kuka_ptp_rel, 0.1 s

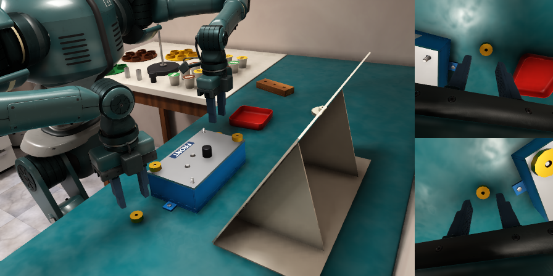R joints 89 52 -102 124 -97 79 -87, 363 -184 63, -1 1 -100, 35 94 1, 40. L joints 90 53 -101 129 -97 81 -101, 339 180 78, 0 0 -100, -3 100 0, 41. Torso joints 412. Base. Camera 806 -548 487, -50 72 -49, 84 54 -7

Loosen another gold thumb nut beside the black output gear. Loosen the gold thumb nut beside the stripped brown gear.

R: PTP_REL {A1 0.71, A2 -0.37, A3 1.46, A4 0.30, A5 1.46, A6 1.64, A7 11.81}
L: PTP_REL {A1 1.01, A2 -1.88, A3 1.37, A4 -2.05, A5 1.97, A6 1.13, A7 0.91}
